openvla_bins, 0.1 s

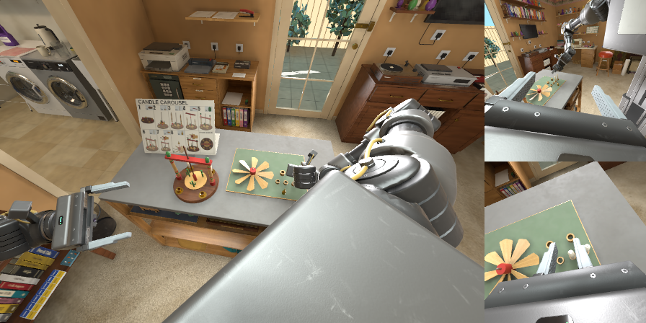R 255 39 792, 21 -6 98, 95 24 -19, 32. L -281 113 412, 95 -19 25, 28 89 -37, 110. Base. Head -39 50. Camera 757, 0 -64 -76

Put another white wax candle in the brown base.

129 130 130 129 129 129 73 128 128 128 128 128 128 255 128 128 128 128 128
